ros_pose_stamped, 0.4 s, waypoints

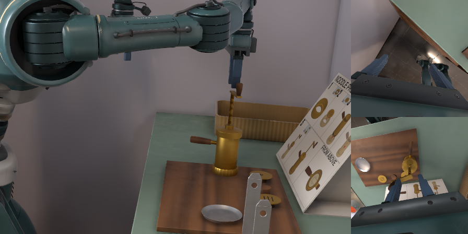R 558 -40 1055, 1 -1 -100, 36 93 0, 44. L 415 424 1049, 0 0 -100, 0 -100 0, 110. Base. Camera -181 -1300 1328, 41 88 -25, 91 -40 7
right_pose: {position: {x: 0.5580, y: -0.0404, z: 1.0554}, orientation: {x: 0.186, y: 0.983, z: -0.002, w: 0.005}}
right_gripper: {position: 0.0442}
left_pose: {position: {x: 0.4147, y: 0.4242, z: 1.0489}, orientation: {x: 1.000, y: 0.001, z: 0.000, w: 0.000}}
left_gripper: {position: 0.1100}
base: {forward: 0.0000, left: 0.0000, turn_left: 0.000}

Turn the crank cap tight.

right_pose: {position: {x: 0.5580, y: -0.0401, z: 1.0555}, orientation: {x: -0.286, y: 0.958, z: -0.004, w: 0.003}}
left_pose: {position: {x: 0.4147, y: 0.4242, z: 1.0488}, orientation: {x: 1.000, y: 0.001, z: 0.000, w: 0.000}}
base: {forward: -0.0002, left: -0.0001, turn_left: 0.000}
